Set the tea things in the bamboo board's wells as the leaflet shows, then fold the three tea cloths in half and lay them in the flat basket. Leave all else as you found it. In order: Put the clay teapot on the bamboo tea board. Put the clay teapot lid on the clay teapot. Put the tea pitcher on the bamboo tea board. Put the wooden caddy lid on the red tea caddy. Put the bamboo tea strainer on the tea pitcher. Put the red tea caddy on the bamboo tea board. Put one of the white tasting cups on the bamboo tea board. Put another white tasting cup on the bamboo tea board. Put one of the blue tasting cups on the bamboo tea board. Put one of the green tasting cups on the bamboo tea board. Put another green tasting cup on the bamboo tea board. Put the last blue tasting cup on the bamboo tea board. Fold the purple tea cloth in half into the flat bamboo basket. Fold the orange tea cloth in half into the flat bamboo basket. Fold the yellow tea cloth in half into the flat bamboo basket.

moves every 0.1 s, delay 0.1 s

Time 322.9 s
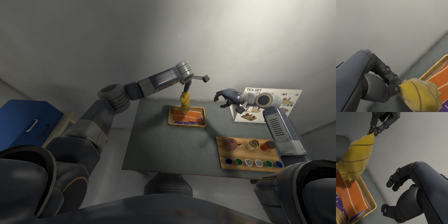C556 R580629357486597522449474582035t514522625i524571626m506572626r490540566l479539559e613604252 L532625382500600500472500404000t515463625i523452625m506453626r490457556l478459551e454579321 E503556

hold
hold
hold
hold
hold
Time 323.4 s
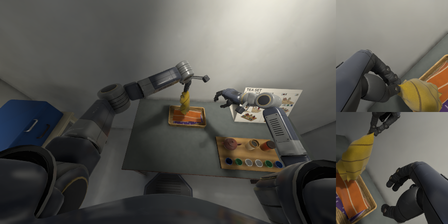C556 R580629357486597522449474582035t514522625i524571626m506572626r490540566l479539559e613604252 L532625382500600500472500404000t515463625i523452625m506453626r490457556l478459551e454579321 E503556

hold
hold
hold
hold
hold
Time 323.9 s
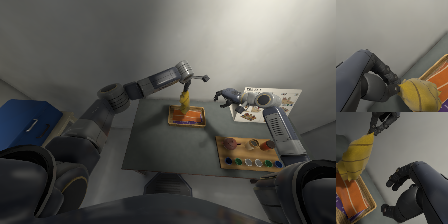C556 R580629357486597522449474582035t514522625i524571626m506572626r490540566l479539559e613604252 L532625382500600500472500404000t515463625i523452625m506453626r490457556l478459551e454579321 E503556

R498501498500501502500 L497497495500499500500
R497503497500502504500 L495493491500498500500
R494505496501503507500 L493491489500497500500
R492507495501503510500 L492491488500496500500
R491508494501504511500 L493490488500496500500
